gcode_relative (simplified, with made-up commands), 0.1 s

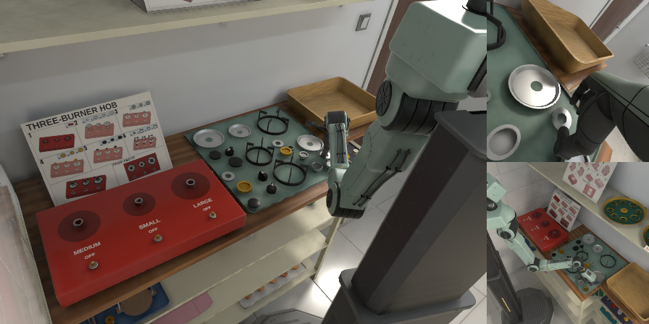R 611 -209 30, -1 0 -100, 72 -70 0, 33, tips 21 20 132, 21 92 133, 8 53 90, -13 48 80. Base. Camera -385 467 909, 72 -23 -65, -22 -97 9

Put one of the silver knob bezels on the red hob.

G91 G1 X0.3 Y0.1 Z-5.3 A0.0 B0.0 C0.0 S32.8
